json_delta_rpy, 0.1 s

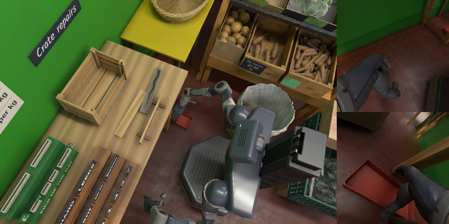R 419 -356 82, 12 -1 -99, 12 99 1, 96, tips 15 -26 115, 21 117 117, 4 118 119, -12 119 115, -28 116 94. L 340 321 347, -27 -34 -90, -96 3 27, 30, tips 16 -16 107, 16 -78 107, 6 -44 74, -10 -40 66, -22 -39 60. Camera 327 400 1883, 9 -38 -92, -93 -36 6

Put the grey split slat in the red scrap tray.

{"right": {"position": {"x": 4.9, "y": 0.7, "z": -7.2}, "rotation": {"roll": 0.0, "pitch": -0.1, "yaw": -0.3}, "thumb": {"thumb_x": 0.1, "thumb_y": 1.2, "thumb_z": 1.0}}}
